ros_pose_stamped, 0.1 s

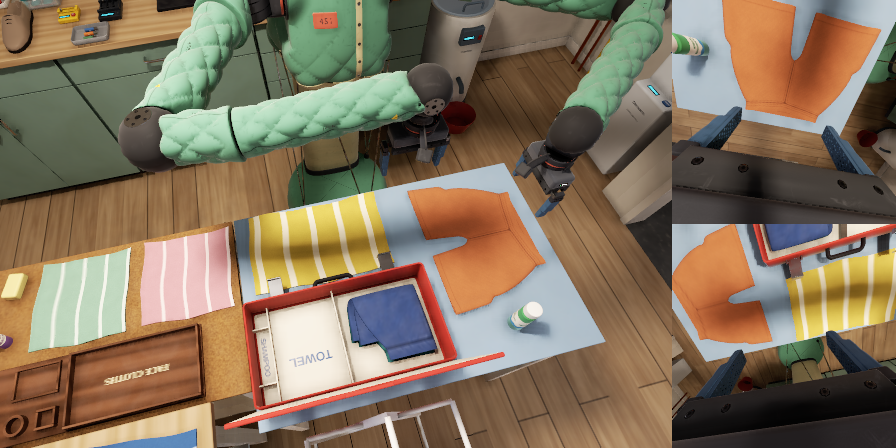R 639 50 1152, 0 0 -100, 0 -100 0, 110. L 720 334 1062, 0 0 -100, -100 0 0, 110. Base. Camera 1124 -205 1836, -48 8 -87, 22 98 -3
right_pose: {position: {x: 0.6395, y: 0.0503, z: 1.1519}, orientation: {x: 1.000, y: 0.000, z: -0.001, w: 0.001}}
right_gripper: {position: 0.1100}
left_pose: {position: {x: 0.7200, y: 0.3341, z: 1.0621}, orientation: {x: 0.707, y: -0.707, z: 0.001, w: 0.002}}
left_gripper: {position: 0.1100}
base: {forward: 0.0000, left: 0.0000, turn_left: 0.000}

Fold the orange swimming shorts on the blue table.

right_pose: {position: {x: 0.6397, y: 0.0510, z: 1.1517}, orientation: {x: 1.000, y: 0.000, z: -0.001, w: 0.001}}
left_pose: {position: {x: 0.7202, y: 0.3349, z: 1.0617}, orientation: {x: 0.707, y: -0.707, z: 0.000, w: 0.002}}
base: {forward: 0.0011, left: 0.0210, turn_left: 0.004}
